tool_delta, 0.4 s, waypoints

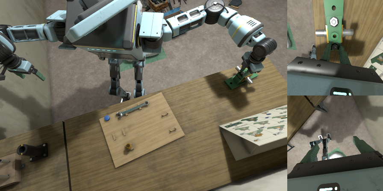R -648 726 461, 0 100 0, -99 0 16, 110. L 506 862 521, 0 100 0, 20 0 -98, 26. Base. Camera 973, -7 91 42, 100 8 0

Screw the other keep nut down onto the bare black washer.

R500500500 L500500499500500392500 B500500500
